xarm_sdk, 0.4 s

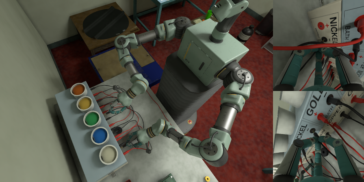R 622 -55 935, 83 0 -55, -55 -1 -83, 3, tips 0 -9 145, 9 3 145, -9 4 146. L 622 151 845, 82 -16 -55, 57 23 79, 1, tips 0 8 146, 9 -4 145, -8 -4 145. Base. Camera 678 296 1788, -26 -40 -88, -86 51 2
right.set_servo_cartesian([621.8, -54.9, 934.6, -123.4, -0.4, -90.0])
right.set_gripper_position(16)
right.move_thumb(0.0, -8.5, 145.4)
right.move_index(9.2, 3.3, 145.2)
right.move_middle(-8.9, 3.6, 145.7)
left.set_servo_cartesian([622.1, 151.2, 844.9, 124.9, 16.0, 90.0])
left.set_gripper_position(8)
left.move_thumb(0.0, 7.5, 145.6)
left.move_index(8.7, -3.6, 145.2)
left.move_middle(-8.2, -3.8, 145.4)
base.move(0.0, 0.0, 0.0)

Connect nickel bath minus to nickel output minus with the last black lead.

right.set_servo_cartesian([626.3, -54.8, 935.1, -123.3, -0.3, -90.0])
right.set_gripper_position(0)
right.move_thumb(0.0, -6.9, 144.6)
right.move_index(4.7, 2.2, 143.2)
right.move_middle(-4.0, 2.6, 143.4)
left.set_servo_cartesian([626.0, 151.5, 845.3, 124.9, 16.0, 89.9])
left.set_gripper_position(0)
left.move_thumb(0.0, 5.8, 144.7)
left.move_index(4.1, -2.5, 143.2)
left.move_middle(-3.8, -2.6, 143.3)
base.move(-0.1, 0.0, 0.0)
